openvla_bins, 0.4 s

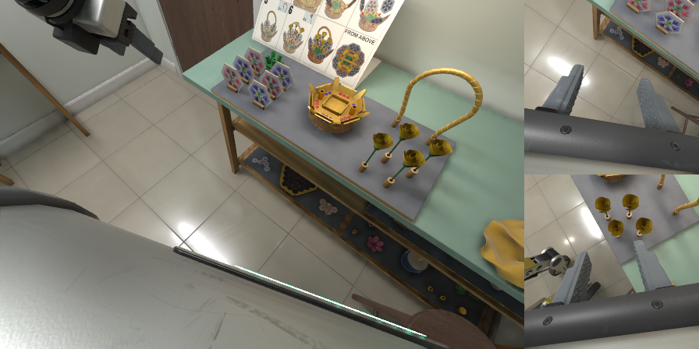R 331 -68 256, -28 3 96, 85 -45 26, 50. L -210 -207 392, 17 0 99, 95 28 -16, 62. Base. Head 19 60. Camera 504, 0 -50 -87

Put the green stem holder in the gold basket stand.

128 129 127 128 128 128 116 129 128 128 128 128 128 144 139 128 135 128 128
